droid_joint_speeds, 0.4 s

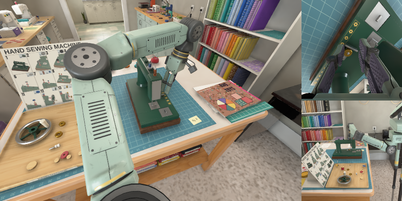R joints -12 116 88 87 66 109 69, 661 -239 126, -3 27 -96, -58 78 23, 30. Torso joints 617. Base. Head -17 43. Camera 235 -25 482, 70 -22 -68, -30 -96 0

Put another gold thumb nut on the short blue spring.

[0.00, 0.15, 0.09, 0.08, -0.29, -0.04, -1.40, 0.75, -0.002, 0.000, 0.000, 0.000, 0.00, 0.00]
